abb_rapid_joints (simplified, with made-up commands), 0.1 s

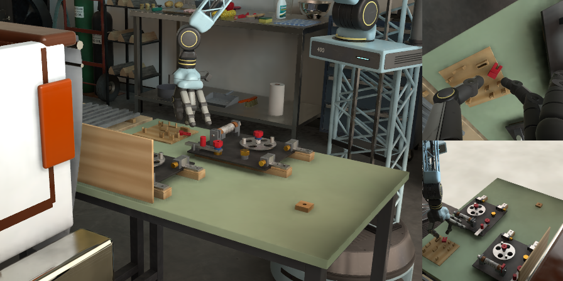R joints -4 51 -21 96 30 34 -116, 766 -136 71, 6 -1 -100, 14 99 0, 36, tips 0 -31 176, 30 123 159, 0 28 178, -30 123 159. Torso joints 572. Base. Camera 1964 1552 674, -59 -75 -32, -79 61 2
MoveAbsJ [-3.6,51.4,-20.5,96.4,29.6,34.1,-115.7], v10, fine, tool0;
g_MoveTo 35.8;
Set_thumb [0.0,-31.0,176.0];
Set_index [30.3,122.7,158.8];
Set_middle [0.0,28.1,178.4];
Set_ring [-30.3,122.7,158.8];
Set_torso [571.6];
Set_base [0.0,0.0,0.0];

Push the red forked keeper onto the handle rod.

MoveAbsJ [-4.6,54.8,-22.4,92.2,29.6,38.5,-110.0], v200, fine, tool0;
g_MoveTo 36.1;
Set_thumb [0.0,-31.2,175.9];
Set_index [30.3,125.2,156.4];
Set_middle [0.0,27.4,178.3];
Set_ring [-30.3,125.3,156.3];
Set_base [-0.1,0.0,0.0];
